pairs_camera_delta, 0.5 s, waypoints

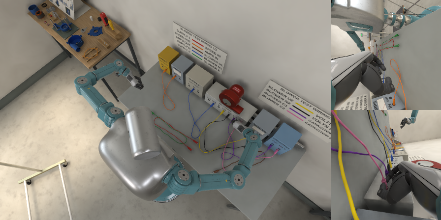R 499 90 1342, 36 -22 91, -80 -58 17, 2, tips 22 34 107, 19 58 108, 6 45 63. L -168 -195 1452, 68 8 73, -36 -83 42, 13, tips 17 -27 107, 17 -67 108, 7 -44 74. Base. Camera 1358, -11 -41 -91

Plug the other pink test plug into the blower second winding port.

R: position x=-5 y=+3 z=-8 rotation rx=+0.0 ry=+0.0 rz=+0.1 grip=+10 thumb thumb_x=-2 thumb_y=-8 thumb_z=+1 index index_x=-1 index_y=+9 index_z=+0 middle middle_x=+0 middle_y=-1 middle_z=+4 | L: position x=+0 y=+0 z=+0 grip=-1 thumb thumb_x=+0 thumb_y=+0 thumb_z=+0 index index_x=+0 index_y=+0 index_z=+0 middle middle_x=+0 middle_y=+0 middle_z=+0 | base forward=+0 left=+0 turn_left=+0.0
